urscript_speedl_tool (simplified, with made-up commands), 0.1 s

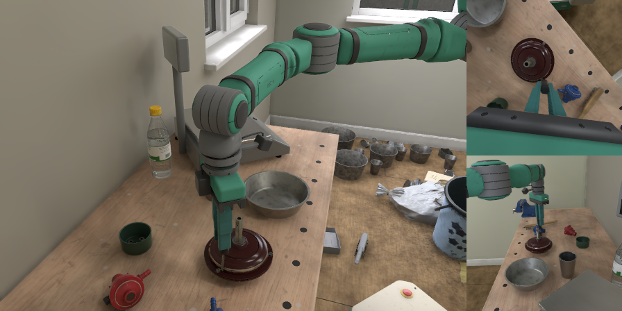R -18 502 544, 1 100 1, 31 0 -95, 17. Camera 637, 0 50 87, 100 -1 0

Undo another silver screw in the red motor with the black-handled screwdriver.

speedl(in_tool([0.000, 0.004, 0.002, -0.01, 0.01, 1.99]), a=5)
rq_move(239)
